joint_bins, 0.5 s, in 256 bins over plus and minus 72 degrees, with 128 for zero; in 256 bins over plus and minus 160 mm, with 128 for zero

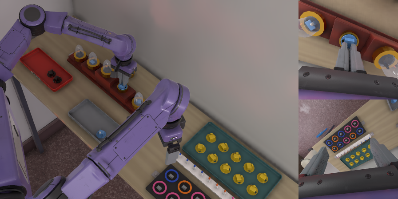R joints 152 22 42 67 10 -126 70, 520 -212 415, 0 0 -100, 0 100 0, 94. L joints 113 47 59 86 -46 -93 98, 565 287 99, 0 1 -100, -61 79 0, 7. Torso joints 734. Base. Camera 260 -685 1323, 24 55 -80, 94 -35 5

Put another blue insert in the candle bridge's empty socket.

128 128 128 128 128 128 128 255 127 128 128 128 127 130 127 11 128 128 128 128
